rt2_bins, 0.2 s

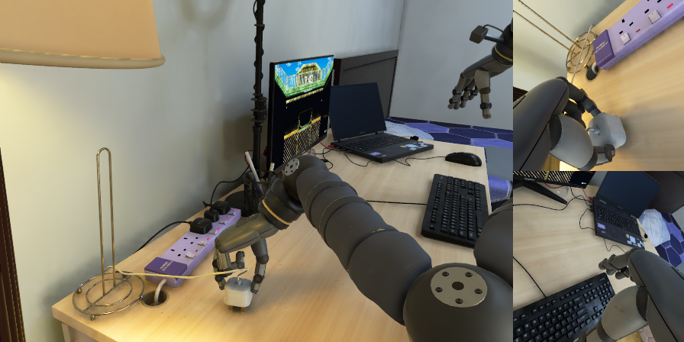R 544 62 291, 0 0 -100, 100 0 0, 96, tips 15 -12 123, 21 106 124, 4 106 125, -13 107 122, -28 104 102. L 271 658 46, -18 5 -98, -28 -96 0, 25, tips 13 -19 125, 14 -73 125, 6 -44 65, -10 -43 57, -21 -41 52. Camera -269 726 452, 93 -16 -34, -16 -99 2

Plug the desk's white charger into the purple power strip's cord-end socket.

0 128 128 128 128 128 128 0 128 128 128 128 128 128 128 128 128 128 128 128 128 128 128 127 128 128 120 101 128 230 128 128 128 128 128 128 128 128 128 128 128 128 128 128 128
